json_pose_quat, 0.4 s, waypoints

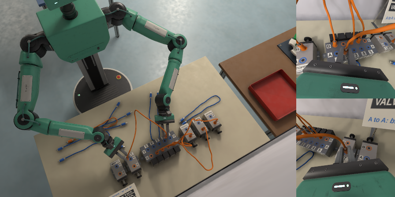R 787 -65 92, 75 37 -54, 45 -90 0, 13. L 778 197 91, 78 -32 -53, -38 -93 0, 13. Base. Camera 1057 -62 1389, -37 19 -91, 47 88 -1
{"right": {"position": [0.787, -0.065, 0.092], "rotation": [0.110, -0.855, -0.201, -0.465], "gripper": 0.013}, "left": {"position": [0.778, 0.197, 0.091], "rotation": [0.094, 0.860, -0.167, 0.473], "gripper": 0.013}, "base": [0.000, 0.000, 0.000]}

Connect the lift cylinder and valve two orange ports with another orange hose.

{"right": {"position": [0.819, -0.055, 0.095], "gripper": 0.000}, "left": {"position": [0.811, 0.190, 0.093], "gripper": 0.000}}
